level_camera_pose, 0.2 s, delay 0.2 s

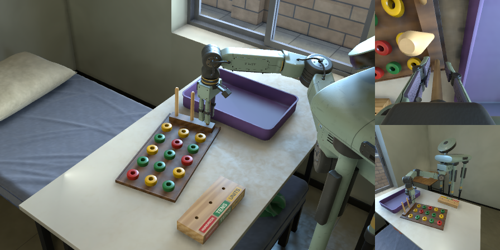R 98 990 1351, 0 100 0, 58 0 81, 34. Base. Camera 1065, 1 61 79, 100 -2 0
R524747588500600500558500581034 B500500500

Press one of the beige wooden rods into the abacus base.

R524747588500600499558500581000
